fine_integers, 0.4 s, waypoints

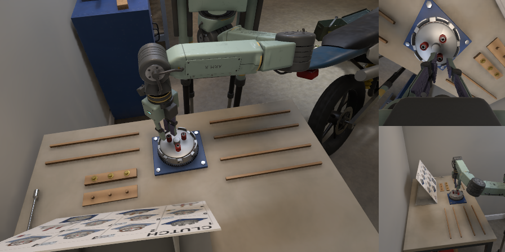R 628 -148 107, 0 0 -100, 79 -62 0, 21. Base. Camera 1059 -29 661, -63 -7 -77, -7 100 -4
62759,-14795,10702,-28254,-13733,-14,2131,0,0,0

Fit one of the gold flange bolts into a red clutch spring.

66101,-19029,10201,-23962,-20306,-13,1736,-21,8,-1
